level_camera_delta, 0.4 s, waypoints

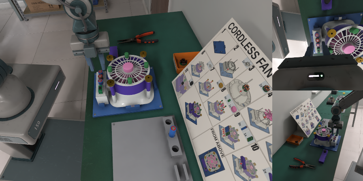R -155 426 451, 0 100 -1, 99 0 11, 28. Camera 542, -4 78 62, 100 5 0

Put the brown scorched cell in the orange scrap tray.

R499544500500500500500
